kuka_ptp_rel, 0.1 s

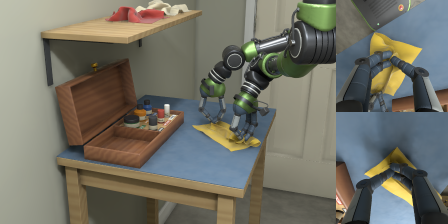R joints -15 -15 88 -5 -35 -169, 387 -138 29, -4 3 -100, -99 -14 4, 0, tips 0 -3 141, 12 5 144, -12 6 145. L joints -65 -8 82 -36 -92 -53, 263 -12 29, 6 -6 -100, 58 82 -2, 0, tips 0 5 141, 12 -8 145, -12 -7 144. Torso joints 839. Base. Camera 92 1270 559, 30 -90 -33, -95 -31 0

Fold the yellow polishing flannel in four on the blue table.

R: PTP_REL {A1 -0.37, A2 0.50, A3 -0.59, A4 -0.41, A5 0.05, A6 0.63}
L: PTP_REL {A1 0.49, A2 -0.09, A3 -0.21, A4 -0.15, A5 0.51, A6 -0.21}
